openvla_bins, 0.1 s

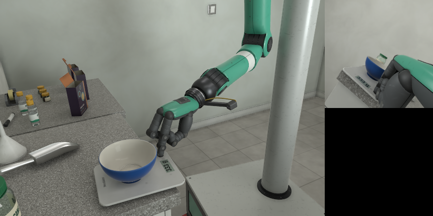R -3 111 703, -38 93 2, -67 -26 -69, 0, tips 30 55 100, 26 61 154, 8 54 93. Camera 413, -5 -92 -40

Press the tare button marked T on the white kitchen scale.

128 123 126 128 128 128 0 128 128 128 127 131 129 128 128 128
